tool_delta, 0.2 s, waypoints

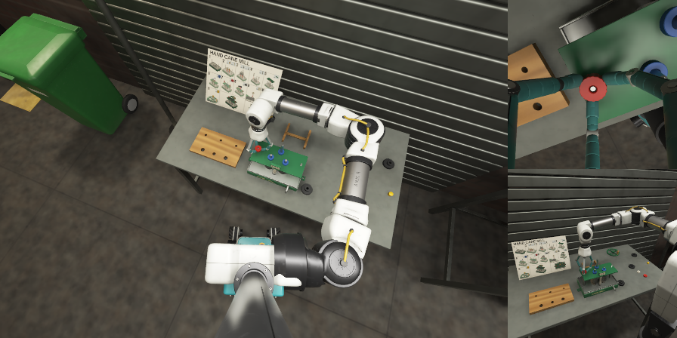R 16 976 482, 0 100 1, 24 1 -97, 25, tips 0 -19 199, 18 9 199, -15 9 199. Base. Camera 1147, 0 93 36, 100 0 0

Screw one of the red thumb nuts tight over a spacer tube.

R499501500500500570485t500519494i471488489m525483489 B500500500
